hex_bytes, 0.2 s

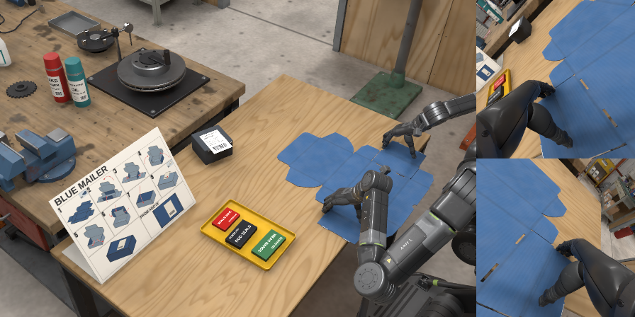R 615 1272 1432, 8 99 -7, -78 11 62, 96, tips 15 -12 123, 21 106 124, 3 106 125, -13 107 122, -28 104 102. L 360 1270 1113, 10 99 -7, 78 -12 -62, 96, tips 15 12 123, 21 -105 124, 3 -107 125, -13 -107 122, -28 -104 102. Base. Camera 2093, 0 68 74, 100 0 0

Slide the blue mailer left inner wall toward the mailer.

7FD7C58088008008000008008008008008008008008008008008008008008008008028528017F47FC7E400080080080080080080080C805801800800800800800800800800800
